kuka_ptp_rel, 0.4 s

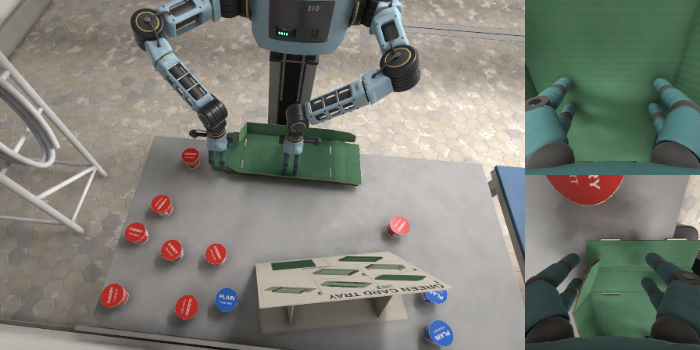R joints 93 52 -115 105 -95 68 53, 450 -231 893, 0 0 -100, -100 0 0, 80, tips 19 -48 131, 19 48 131, -19 48 131, -19 -50 131. L joints 94 13 -121 95 -89 60 80, 416 19 865, 0 0 -100, 100 -1 0, 100, tips 19 58 131, 19 -58 131, -19 -58 131, -19 58 131. Torso joints 747. Base. Camera 1021 -24 1799, -49 -5 -87, -11 99 1

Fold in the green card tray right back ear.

R: PTP_REL {A1 0.44, A2 -6.24, A3 -0.73, A4 5.18, A5 -1.77, A6 -0.08, A7 11.63}
R: GRIP(80.3)
L: PTP_REL {A1 0.12, A2 0.04, A3 0.10, A4 0.00, A5 0.18, A6 0.12, A7 -0.13}
L: GRIP(85.1)
SET_torso({t1 -1.4})
